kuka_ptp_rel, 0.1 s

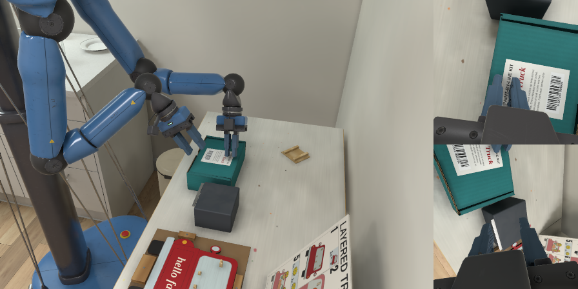R joints -20 -19 139 -24 -94 -53, 395 -196 185, 52 -24 -82, 75 -34 57, 40. L joints -26 27 69 29 -89 -89, 521 -120 91, -11 -49 -86, -90 41 -12, 13. Torso joints 728. Base. Camera 308 -1108 853, 13 80 -59, 99 -17 0

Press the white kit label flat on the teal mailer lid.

R: PTP_REL {A1 -0.08, A2 -0.10, A3 0.09, A4 -0.05, A5 0.02, A6 0.07}
L: PTP_REL {A1 -1.59, A2 -2.01, A3 3.92, A4 -3.15, A5 -1.48, A6 1.93}
